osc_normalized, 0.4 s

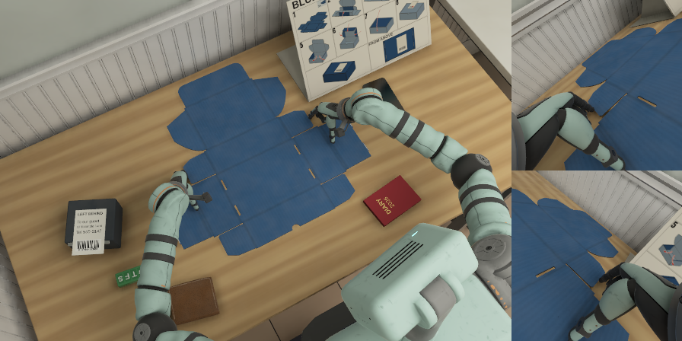R 631 -199 16, -10 22 -97, 98 16 -6, 60, tips 13 -11 103, 10 87 104, 5 37 62. L 633 194 17, -10 -22 -97, -98 17 6, 60, tips 13 11 103, 9 -88 104, 5 -37 62. Base. Camera 80 271 1323, 37 -18 -91, -47 -88 -2

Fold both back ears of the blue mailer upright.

[-0.006, 0.038, 0.121, 0.000, 0.000, 0.000, -0.49, 0.000, 0.000, 0.000, 0.014, 0.008, -0.001, 0.000, 0.000, 0.000, -0.005, -0.044, 0.125, 0.000, 0.000, 0.000, -0.50, 0.000, 0.000, 0.000, 0.014, -0.004, -0.007, 0.000, 0.000, 0.000, 0.000, 0.000, 0.000]
